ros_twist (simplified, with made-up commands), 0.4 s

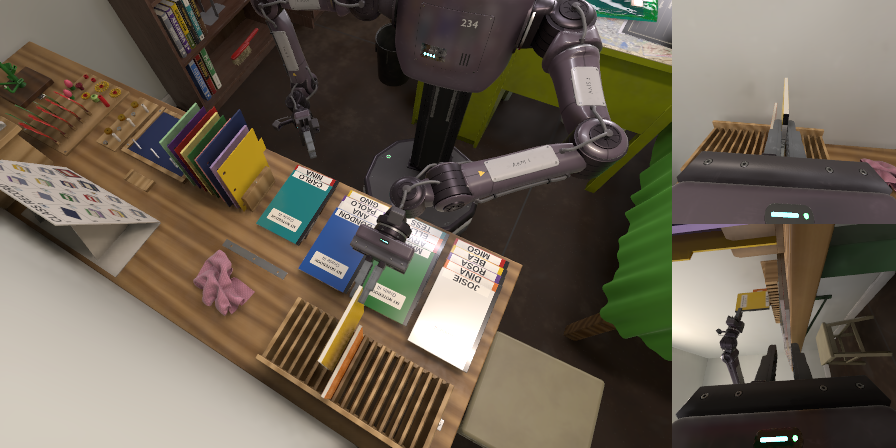R 342 -315 13, 79 62 0, 0 1 -100, 20. L 769 20 274, 97 -11 -20, -11 -99 0, 6. Base. Camera 929 99 950, -37 -23 -90, -40 92 -8

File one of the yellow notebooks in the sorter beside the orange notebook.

right_twist: {linear: {x: 0.000, y: 0.000, z: 0.000}, angular: {x: 0.00, y: 0.00, z: 0.00}}
right_gripper: {position: 0.020}
left_twist: {linear: {x: 0.106, y: -0.012, z: -0.100}, angular: {x: 0.00, y: -0.03, z: 0.01}}
left_gripper: {position: 0.000}
cmd_vel: {linear: {x: 0.000, y: 0.000}, angular: {z: 0.000}}
